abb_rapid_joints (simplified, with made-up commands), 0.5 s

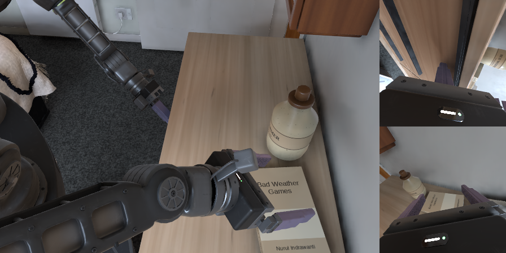R joints -38 -44 -67 136 73 -17 48, 458 -487 456, 83 -17 -53, -20 -98 0, 110. L joints 29 67 24 101 58 16 120, 540 -25 165, 26 -78 -57, 19 -54 82, 0. Torso joints 540. Camera 150 -638 944, 40 54 -74, 80 -60 -1
T_ROB_R: MoveAbsJ [-37.7,-44.1,-67.3,135.8,73.5,-17.4,48.4], v10, fine, tool0;
T_ROB_R: g_MoveTo 109.6;
T_ROB_L: MoveAbsJ [29.0,67.4,24.3,101.4,58.0,16.4,119.7], v10, fine, tool0;
T_ROB_L: g_MoveTo 0.0;
Set_torso [540.2];

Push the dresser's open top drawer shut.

T_ROB_R: MoveAbsJ [-37.8,-44.0,-67.4,135.7,73.5,-17.4,48.4], v10, fine, tool0;
T_ROB_L: MoveAbsJ [28.1,68.0,24.1,100.3,58.1,16.4,120.2], v10, fine, tool0;
T_ROB_L: g_MoveTo 0.2;
